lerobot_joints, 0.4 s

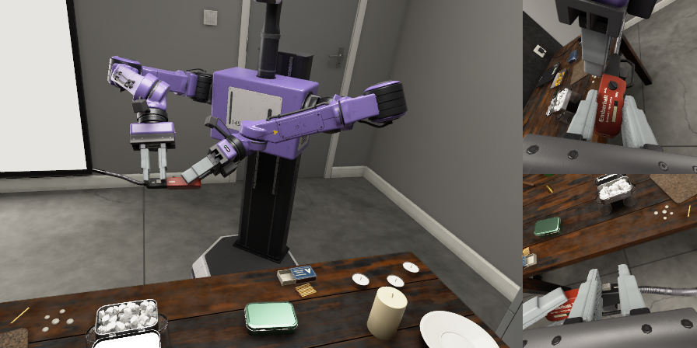R joints 104 29 85 89 70 59 14, 634 9 182, 52 46 -72, 60 -80 -8, 24. L joints 124 41 54 124 11 51 38, 571 52 162, 84 -38 -38, -53 -48 -69, 33. Torso joints 593. Camera 1187 487 553, -83 -34 -43, -42 90 10
{"right_j1.pos": 104.3, "right_j2.pos": 28.9, "right_j3.pos": 85.0, "right_j4.pos": 88.7, "right_j5.pos": 70.2, "right_j6.pos": 59.4, "right_j7.pos": 14.3, "right_grip.pos": 26, "left_j1.pos": 124.4, "left_j2.pos": 41.0, "left_j3.pos": 54.1, "left_j4.pos": 124.4, "left_j5.pos": 11.2, "left_j6.pos": 51.0, "left_j7.pos": 38.3, "left_grip.pos": 36, "t1.pos": 593.1}

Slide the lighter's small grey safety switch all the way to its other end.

{"right_j1.pos": 106.7, "right_j2.pos": 30.9, "right_j3.pos": 85.2, "right_j4.pos": 92.9, "right_j5.pos": 67.9, "right_j6.pos": 60.0, "right_j7.pos": 17.3, "right_grip.pos": 37, "left_j1.pos": 124.9, "left_j2.pos": 42.4, "left_j3.pos": 54.7, "left_j4.pos": 124.7, "left_j5.pos": 15.5, "left_j6.pos": 49.4, "left_j7.pos": 38.6, "left_grip.pos": 1, "t1.pos": 593.1}
